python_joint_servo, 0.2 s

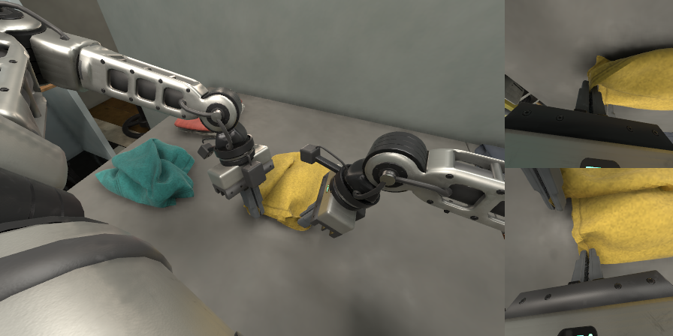R joints 83 14 -95 103 -93 64 -13, 350 88 803, -7 37 -93, 98 19 0, 4. L joints 110 68 -125 132 -77 56 132, 303 177 817, -8 -40 -92, 98 -21 1, 3. Torso joints 306. Base. Head 36 46. Camera 106 47 1180, 57 41 -72, 58 -81 0
right.servo_j([1.456, 0.243, -1.656, 1.791, -1.616, 1.112, -0.231])
right.gripper.move(0.004)
left.servo_j([1.927, 1.193, -2.177, 2.298, -1.342, 0.978, 2.300])
left.gripper.move(0.003)
torso.move(0.306)
base.move(0.000, 0.000, 0.000)
head.move(0.620, 0.798)

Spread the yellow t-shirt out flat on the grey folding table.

right.servo_j([1.487, 0.252, -1.626, 1.799, -1.579, 1.141, -0.235])
right.gripper.move(0.006)
left.servo_j([1.952, 1.284, -2.148, 2.288, -1.258, 1.010, 2.245])
left.gripper.move(0.000)
